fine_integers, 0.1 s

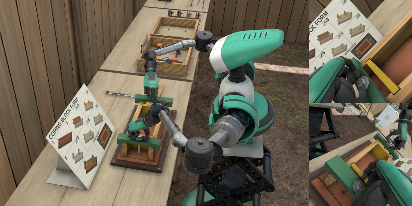R 439 -166 131, 0 -1 -100, -30 95 -1, 15, tips 17 26 107, 17 68 108, 6 43 74, -10 40 66, -21 39 60. L 440 180 130, -1 1 -100, -98 21 1, 15, tips 17 -26 107, 17 -68 107, 6 -43 74, -10 -41 66, -22 -39 60. Base. Camera 156 1352 1148, 15 -81 -56, -98 -20 3
43933,-16638,13117,-4798,31044,-122,1501,1718,2560,10658,1723,6799,10760,581,4322,7373,-980,4045,6614,-2115,3872,5989,43953,17989,12960,19689,-24417,-201,1472,1710,-2589,10657,1714,-6800,10744,628,-4322,7398,-989,-4064,6643,-2162,-3929,5969,0,0,0

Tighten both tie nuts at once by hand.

43966,-16493,13282,-11653,29155,-117,1503,1781,2518,10608,1757,6853,10745,576,4332,7394,-986,4053,6559,-2084,3861,5991,43988,18004,13224,24875,-19341,-197,1514,1713,-2581,10658,1720,-6831,10725,663,-4391,7337,-990,-4063,6650,-2141,-3941,5972,5,1,3
